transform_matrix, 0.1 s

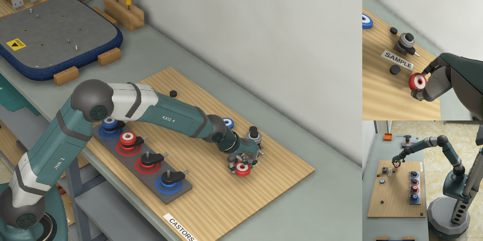R 684 74 56, 1 0 -100, 100 9 1, 26, tips 15 18 124, 14 73 125, 6 43 69. Base. Camera 174 -992 1264, 22 72 -66, 96 -29 0
matrix: -0.095 0.995 0.010 0.684 0.996 0.095 0.000 0.074 -0.001 0.010 -1.000 0.056; gripper: 0.026; thumb: 0.015 0.018 0.124; index: 0.014 0.073 0.125; middle: 0.006 0.043 0.069
base: 0.000 0.000 0.000

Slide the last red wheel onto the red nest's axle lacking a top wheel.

matrix: -0.139 0.990 0.001 0.637 0.990 0.139 0.003 0.096 0.002 0.001 -1.000 0.068; gripper: 0.011; thumb: 0.016 0.038 0.120; index: 0.017 0.053 0.120; middle: 0.006 0.043 0.067
base: 0.000 0.000 -0.001
